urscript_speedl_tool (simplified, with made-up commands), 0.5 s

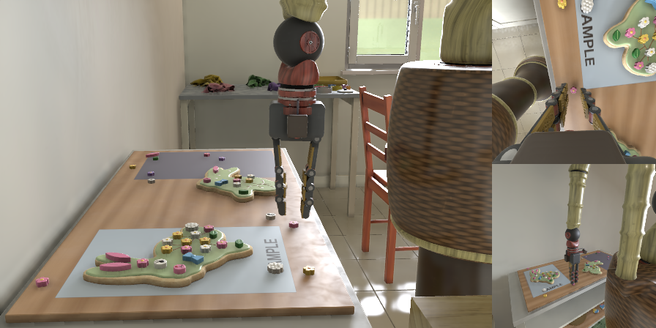R 82 295 855, -1 100 0, -100 -1 5, 27. Base. Camera 353, 0 25 97, 100 1 0

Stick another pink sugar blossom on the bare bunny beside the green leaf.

speedl(in_tool([-0.004, -0.002, 0.024, 0.02, 0.00, 0.02]), a=5)
rq_move(204)
set_base([0.000, 0.000, 0.000])
